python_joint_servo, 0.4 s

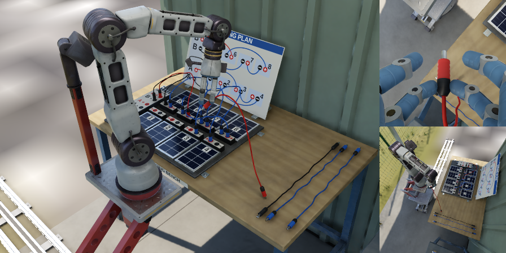R joints 18 -9 117 -5 85 -57, 488 -111 476, -25 -2 -97, 74 64 -20, 43, tips 18 -29 147, 18 30 147, -18 15 145, -18 -13 145. Torso joints 513. Camera -415 -1007 1267, 55 60 -58, 71 -70 -6
arm.servo_j([0.317, -0.154, 2.040, -0.092, 1.489, -0.997])
arm.gripper.move(0.043)
arm.move_thumb(0.018, -0.029, 0.147)
arm.move_index(0.018, 0.030, 0.147)
arm.move_middle(-0.018, 0.015, 0.145)
arm.move_ring(-0.018, -0.013, 0.145)
torso.move(0.513)

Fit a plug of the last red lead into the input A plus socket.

arm.servo_j([0.230, -0.195, 1.984, -0.055, 1.502, -0.923])
arm.move_middle(-0.018, -0.004, 0.136)
arm.move_ring(-0.018, 0.005, 0.136)
